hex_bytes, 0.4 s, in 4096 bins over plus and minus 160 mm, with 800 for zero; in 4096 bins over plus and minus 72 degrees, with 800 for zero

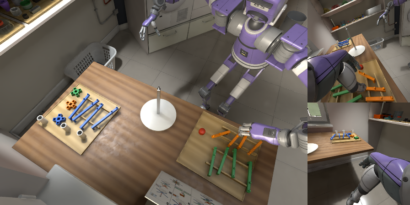R -27 806 1003, 19 87 -45, -93 0 -38, 96, tips 15 -12 123, 21 106 124, 4 106 125, -13 107 122. L 415 738 287, -1 97 26, 93 11 -35, 45, tips 15 -17 124, 21 -77 125, 4 -77 125, -12 -78 122. Base. Camera 918, -1 86 51, 100 1 0

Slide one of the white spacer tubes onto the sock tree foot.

634A4066E6A683AA3C000800800800800800800800800800800800800800800800800800800877800800800800800800800800800800800800800800800
